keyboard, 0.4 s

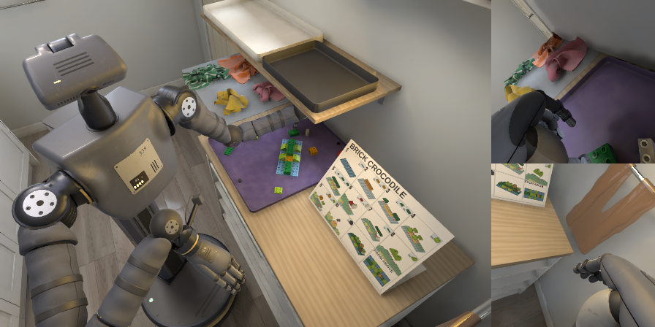R -117 748 297, 0 100 0, 92 0 -40, 96, tips 15 -12 123, 21 106 124, 4 106 125, -13 107 122, -28 104 102. L 161 913 1082, -4 99 16, 24 16 -96, 26, tips 16 -18 124, 15 -76 125, 6 -43 74, -10 -40 66, -21 -39 59. Base. Camera 976, -5 74 67, 100 7 0

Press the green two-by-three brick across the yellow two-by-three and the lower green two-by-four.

L> d8 r5 s17 k8 l2
